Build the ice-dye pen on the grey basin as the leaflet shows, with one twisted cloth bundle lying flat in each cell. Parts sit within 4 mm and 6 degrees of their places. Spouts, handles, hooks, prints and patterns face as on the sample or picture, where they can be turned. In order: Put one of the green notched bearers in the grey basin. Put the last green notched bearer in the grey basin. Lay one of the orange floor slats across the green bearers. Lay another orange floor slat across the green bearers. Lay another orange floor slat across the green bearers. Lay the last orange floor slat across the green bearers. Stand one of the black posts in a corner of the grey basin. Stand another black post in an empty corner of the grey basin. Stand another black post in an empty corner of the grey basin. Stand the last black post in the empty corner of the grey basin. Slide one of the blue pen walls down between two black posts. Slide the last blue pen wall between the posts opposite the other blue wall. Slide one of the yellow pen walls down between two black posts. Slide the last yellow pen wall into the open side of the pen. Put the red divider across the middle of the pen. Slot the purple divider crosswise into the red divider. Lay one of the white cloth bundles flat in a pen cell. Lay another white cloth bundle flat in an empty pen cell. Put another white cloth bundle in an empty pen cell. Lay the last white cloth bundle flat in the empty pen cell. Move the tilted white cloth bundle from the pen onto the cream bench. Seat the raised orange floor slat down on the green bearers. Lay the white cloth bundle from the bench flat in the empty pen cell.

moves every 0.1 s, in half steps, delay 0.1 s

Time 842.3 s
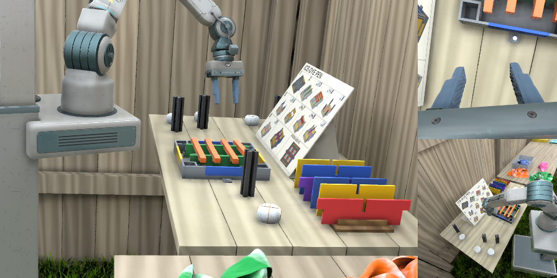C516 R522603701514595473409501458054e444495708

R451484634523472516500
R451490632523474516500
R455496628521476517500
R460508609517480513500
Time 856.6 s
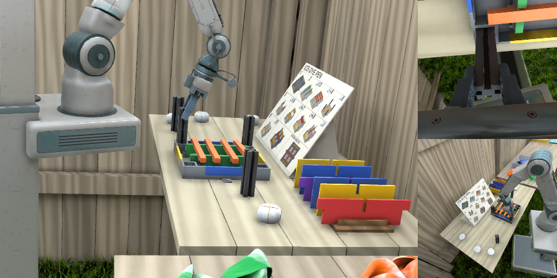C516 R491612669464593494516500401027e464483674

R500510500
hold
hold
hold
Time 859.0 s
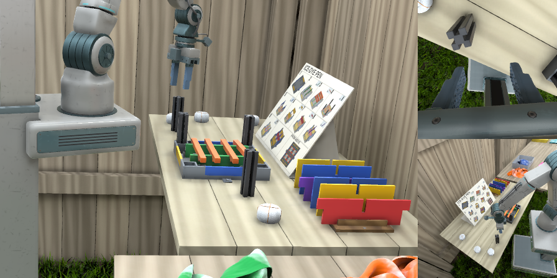C516 R484599722497600496568499427054e442478679

R495526540508488495500
R499516516
hold
R500500498500500500500
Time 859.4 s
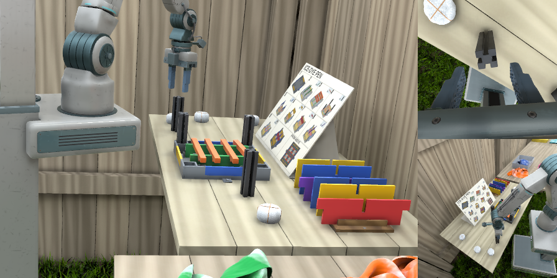C516 R483603730500600500574500432054e443480685

hold
R500502502500498500500
R504516504500492500500
R509534507500486500500
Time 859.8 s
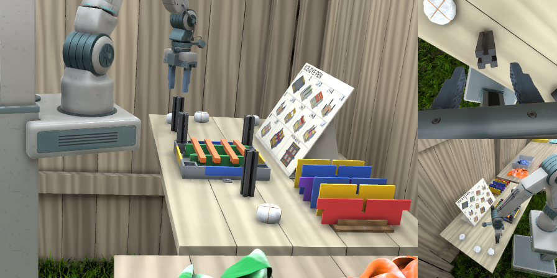C516 R483603730500600500574500433054e443480685

R509544507500488500500
R504544504500492500500
R500542500
R498538500
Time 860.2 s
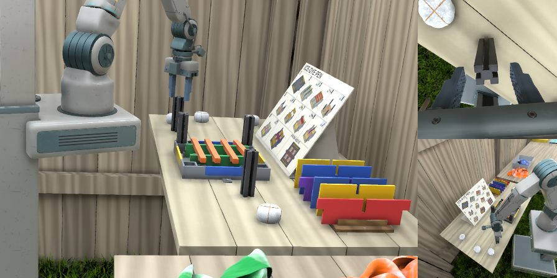C516 R484612731500600500579500439054e447484690

R500526500
hold
R500500498
hold
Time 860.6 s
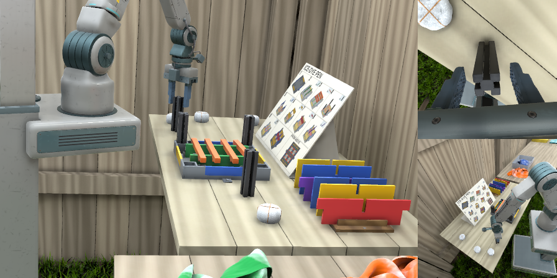C516 R484616731500600500579500439054e449486693

hold
R500500500500500500460
R500500500500500500460
R500500500500500500463
hold
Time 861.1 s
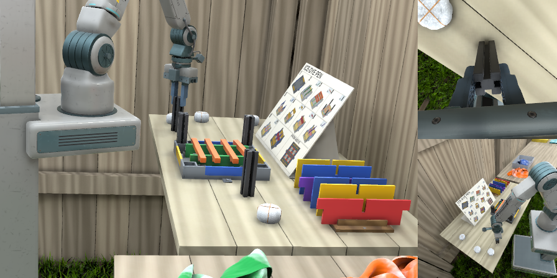C516 R484616731500600500579500439028e449486693

R502488498
R506466494
R520448476500504500500
R542444447500510500500
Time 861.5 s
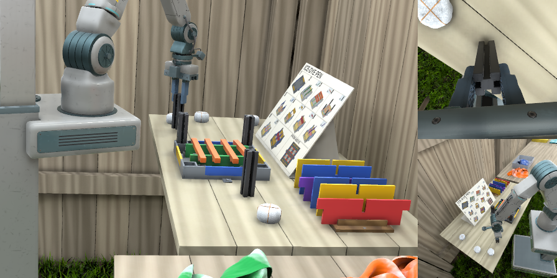C516 R485612730500600500579500439028e448485691

R560452416500518500500
R569462395500522500500
R566468383500524500500
R561474375500526500500
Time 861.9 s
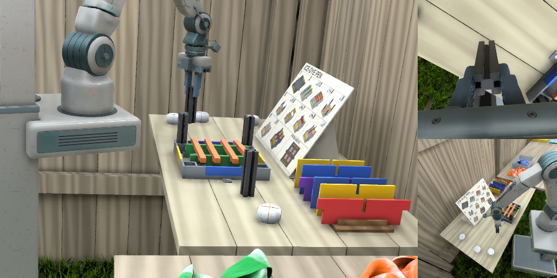C516 R496603713500600500571500429028e448480680

R553478372500528500500
R545482368498528500500
R535484365498528500500
R524486362498528500500
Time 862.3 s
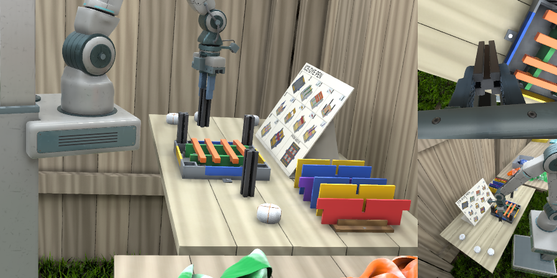C516 R507599687500600500556500417028e450476669

R514488361500528500500
R502492361500528500500
R492494362500528500500
R482494361498526500500
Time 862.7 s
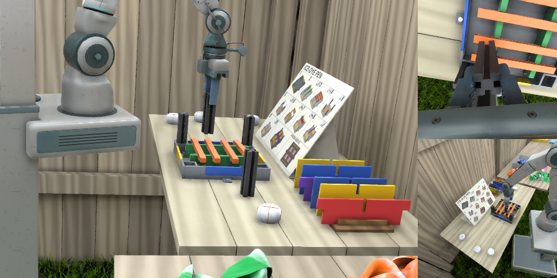C516 R509597659500600501539501408028e449474659

R474498363498526502500
R466502364500524502500
R463510376500522500500
R463518396498518500500
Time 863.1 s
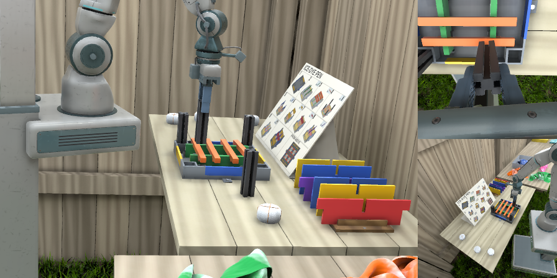C516 R503597632499600501523501403028e447473651

R471530430498512500500e530510494
R485546465
R495544488
hold
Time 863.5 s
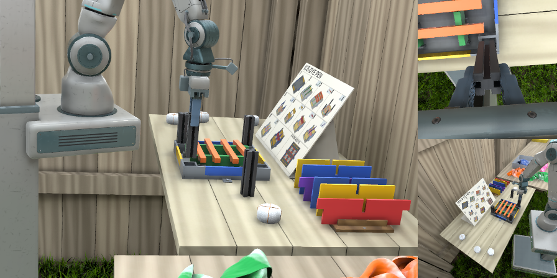C516 R498604619499600501516501401028e452475649

R500504500
hold
hold
hold
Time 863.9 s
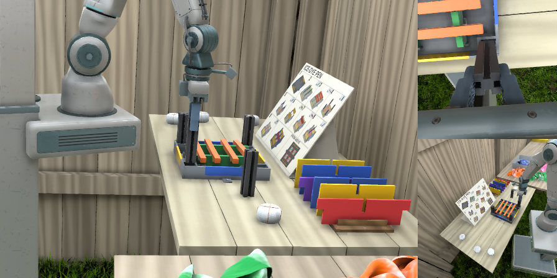C516 R498605619500600500516500401028e456476649

hold
R500506498
R498514498498500498500
R498520498
R498520500
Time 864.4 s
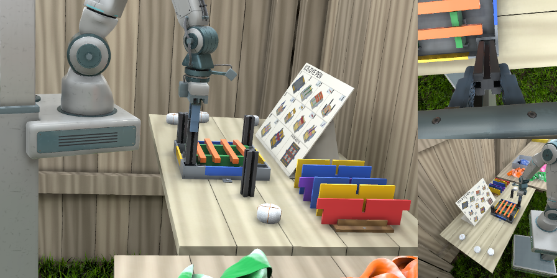C516 R498607619500600500516500401028e457476649

R500526498
R500530498
R500528500
R500522500
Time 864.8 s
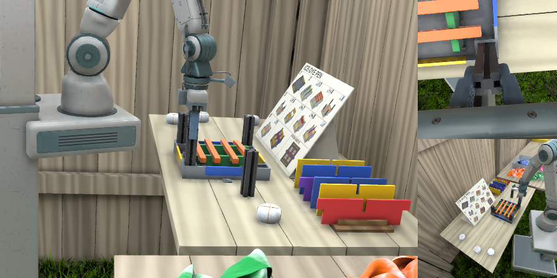C516 R498612619500600499516499401028e462478648

R500512500
hold
hold
R500502500500500500516
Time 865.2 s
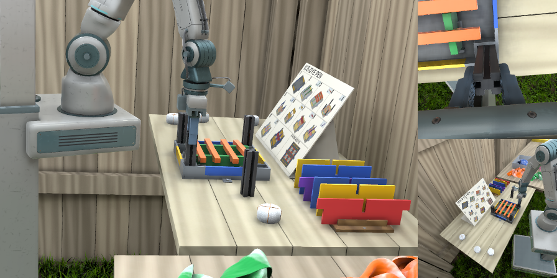C516 R498615619500600499516499401028e464480647

hold
R500500500
hold
R500486500
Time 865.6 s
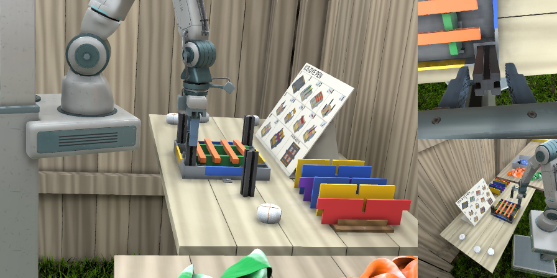C516 R498615619500600499516499401044e465480647

R500464500
R510440495500496500500
R523428484500490500500
R550434466500484500510
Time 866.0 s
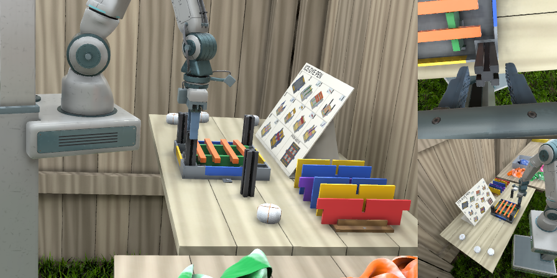C516 R499608619500600499517499401044e459477648

R578448446500476500500
R597468433500470502500
R607484426502468502500
R605498426502468500500
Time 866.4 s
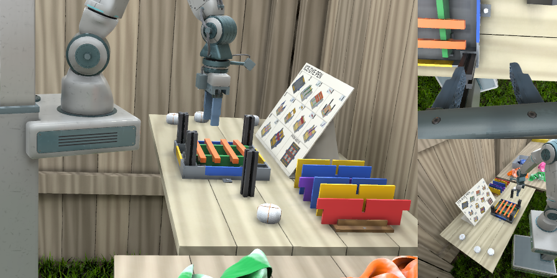C516 R512597609500600499531499405054e460478647

R601510429500468498500
R584524440500474498500
R559536460500482498500
R532534478500490498500
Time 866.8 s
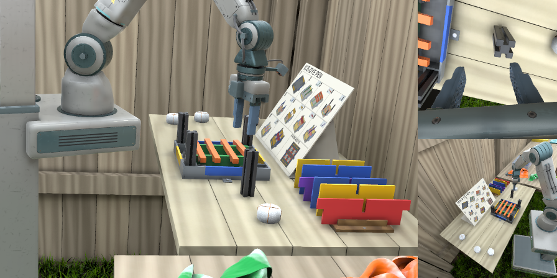C516 R532599595500600500551500414054e477488639

hold
R502504498
R500500500500500500500
hold
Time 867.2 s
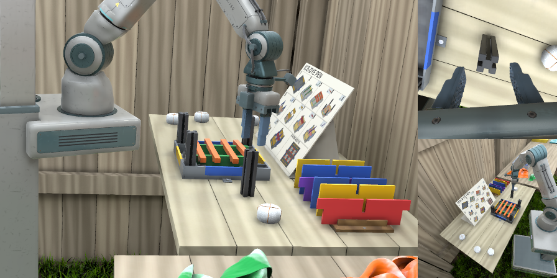C516 R536603592500600500555500416054e482491637

hold
R500506500500512500500
R500514500500524500500e513510511
R500524500500534500500
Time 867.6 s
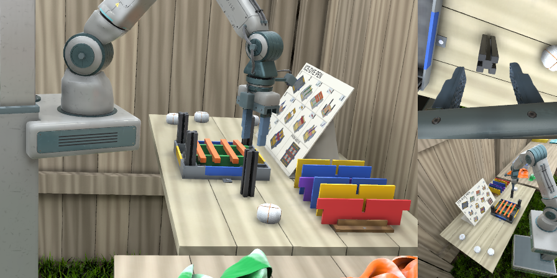C516 R536603592500600500553500415054e482492637

R500528502500536500500
R500532500500526500500
R500534500500514500500
R500540500
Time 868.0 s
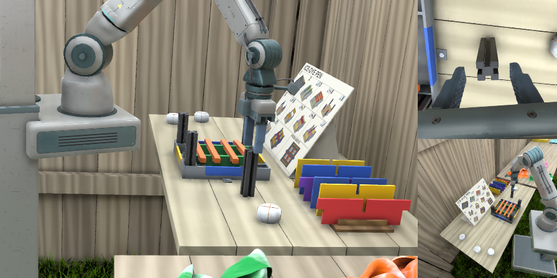C516 R536609592500600500533500406054e486495638

R498540500500502500500
R498528500
hold
hold
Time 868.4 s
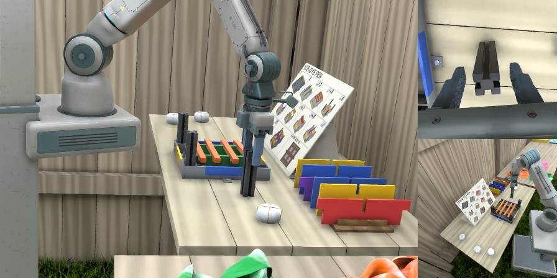C516 R536616592500600500531500405054e489498637

hold
hold
R502498500500500500460
R500498500500500500460
R500500500500500500460
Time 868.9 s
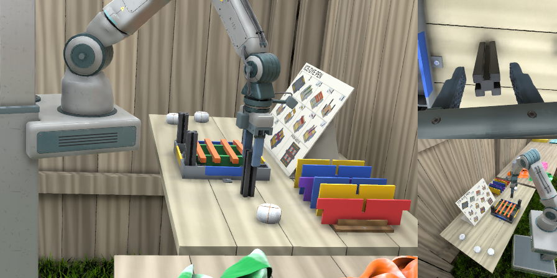C516 R536616592500600500531500405046e489498637

R500500500500500500490
R500490504500502500490
R503470510500502500490
R510450529500504500500
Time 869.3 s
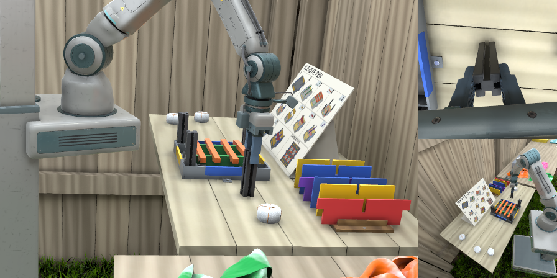C516 R536616592500600500530500405028e489498637

R520440555500508500500
R528444582498512498500
R533454598498512498500
R534470606500512500500
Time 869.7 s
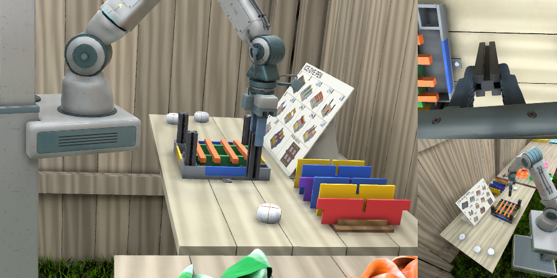C516 R540605602501600500525500403028e484493645

R535484604500512500500
R530504588500510500500
R520522563500508500500
R510526533e516514521
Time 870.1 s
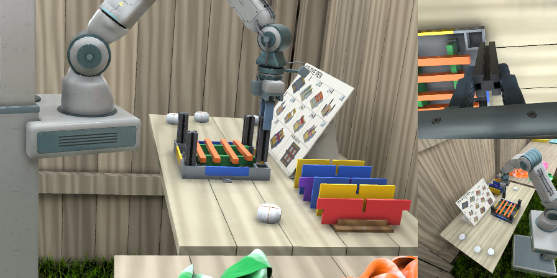C516 R546601622501600499518499402028e482491656

R505516512e509508511
Re502502504
hold
hold
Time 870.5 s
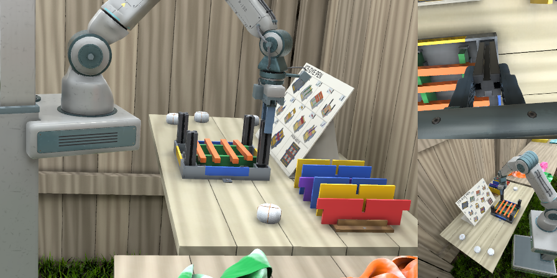C516 R548605627501600499516499401028e484493658

R502506502
R502514502502500502500
R502520500
R502522500
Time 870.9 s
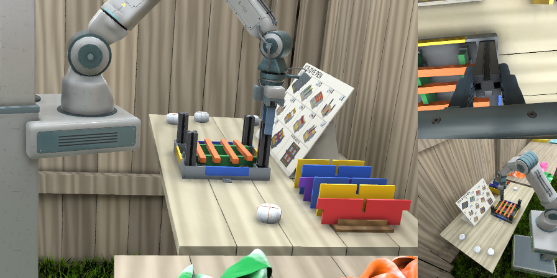C516 R548606627501600500516500401028e485494658

R502526500
R500532500
R500530498
R500524500
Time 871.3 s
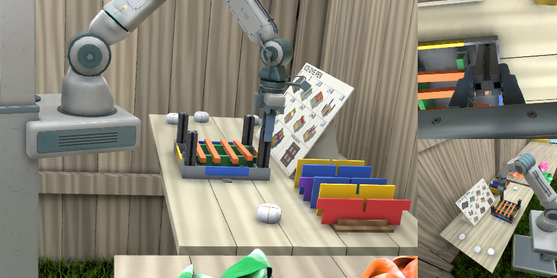C516 R548611627500600500516500401028e488497658

R500512500
R500504500
hold
hold
R500502500500500500516
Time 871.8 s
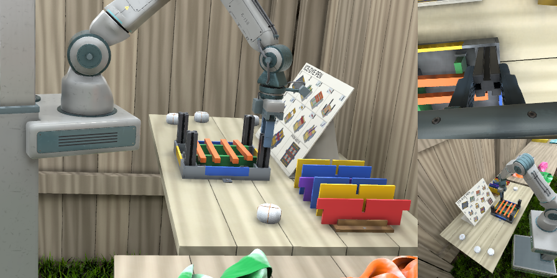C516 R548614627500600500516500401028e489498657

hold
hold
hold
R500488500
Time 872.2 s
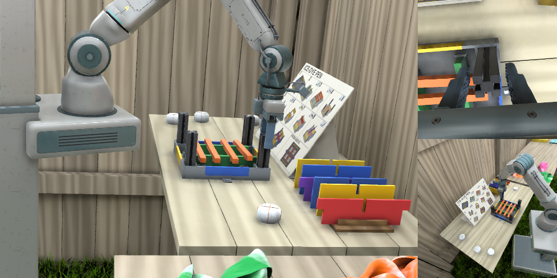C516 R548615627500600500516500401044e490498657

R500466500
R500446500
R500440500
R511448489
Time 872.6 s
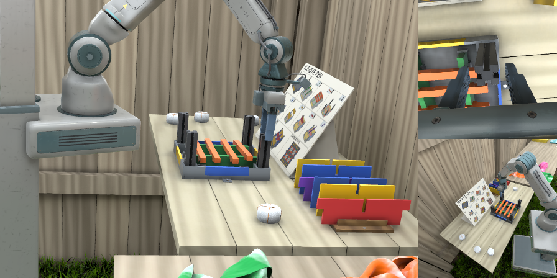C516 R548608627500600500516500401044e487496657

R530464474
R553482452500502500482
R572496435
R585504422e565564461
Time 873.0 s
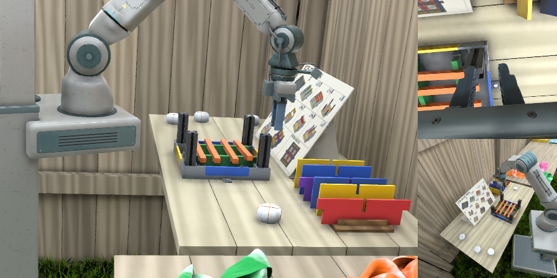C516 R555601620500600500515500401026e487496655

R588510418
R587520420
R583528424
R568536437
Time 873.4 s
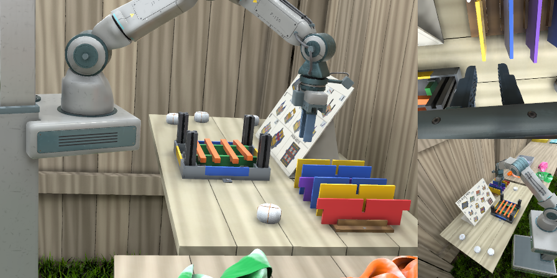C516 R572603604500600500515500401026e500510646

R547542459
R525536480
hold
R502504498
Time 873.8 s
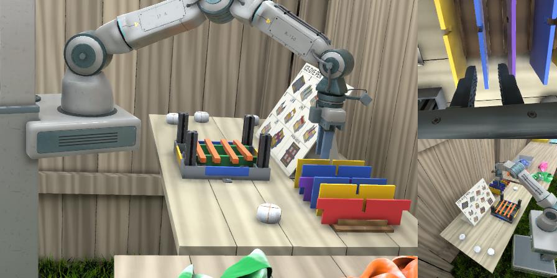C516 R581611597500600500515500401026e508523637

hold
hold
R494516504
R491530509500498500500
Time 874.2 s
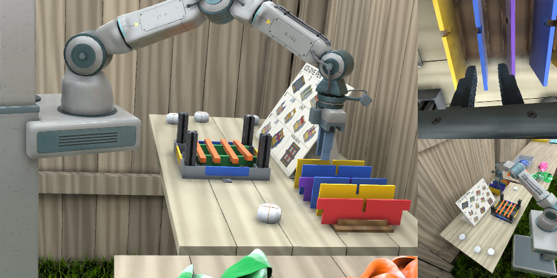C516 R581611597500600500515500401026e508524637

R491542509
R496542504
R498542502
R500538500
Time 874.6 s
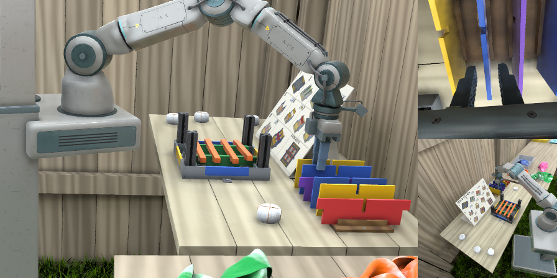C516 R579619598500600500516500401026e509525638

R498524500
R500508500
hold
hold
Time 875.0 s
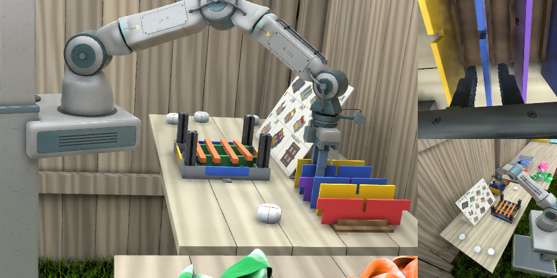C516 R579623598500600500516500401026e510528637

hold
R500500500500500500474
hold
hold
hold
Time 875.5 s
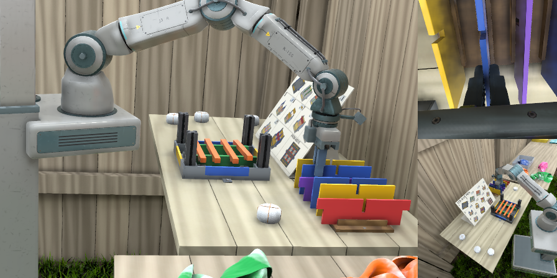C516 R579623598500600500516500401005e510528637

R500488500
R500466500
R500436500
R498414500
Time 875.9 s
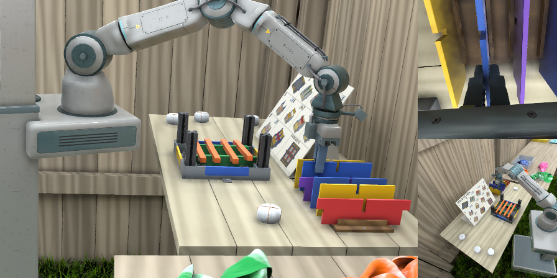C516 R580619598500600500516500401005e509526637

R484410505e475450518
R461418513e464432529
R430430525
R406440531
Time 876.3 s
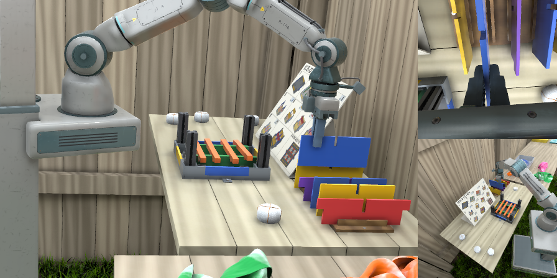C516 R575602600501600500516500401005e504516641

R390452536
R384462538
R381470541
R380474539498500500500
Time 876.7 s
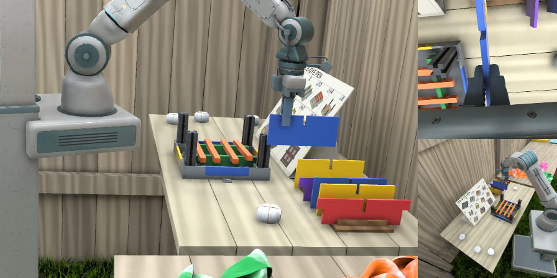C516 R553593607501600500516500401005e489497648

R380478539
R378480539
R380486539
R384494538
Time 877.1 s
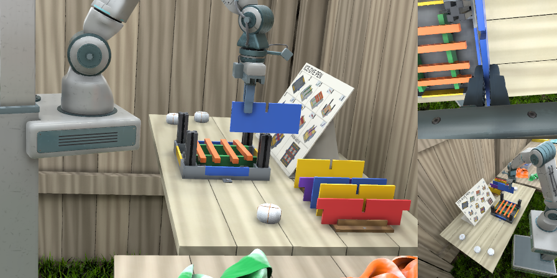C516 R529589614501600500516499401005e469482652

R402506533
R427518523
R457520513
R482512505
